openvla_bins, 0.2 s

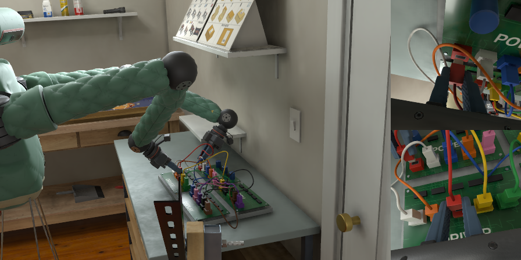R -72 164 1841, 72 57 40, 32 24 -92, 19. L 28 125 1952, -55 83 3, 32 24 -92, 19. Base. Camera 745, -5 -96 -28

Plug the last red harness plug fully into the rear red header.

129 128 128 128 128 128 0 128 128 127 128 128 128 1 128 128 128
